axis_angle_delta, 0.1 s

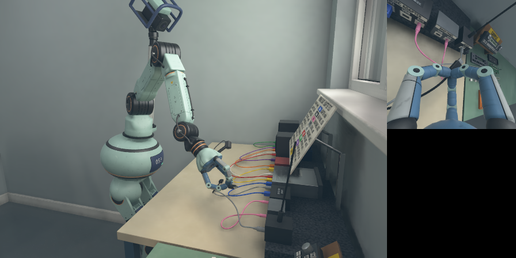R 532 -412 120, 71 -36 -60, -25 -93 26, 1, tips 0 -9 133, 5 3 131, -8 6 133. Base. Camera 692 -1206 487, -32 92 -21, 95 32 -3

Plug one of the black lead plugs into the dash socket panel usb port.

position: 2.1 0.9 -0.3; rotation: 0.09 0.14 0.99 9.6; gripper: 0.0; thumb: 0.0 0.7 -0.5; index: -0.7 -0.4 -0.5; middle: 0.9 -0.6 -0.7
base: 0.0 0.0 0.0
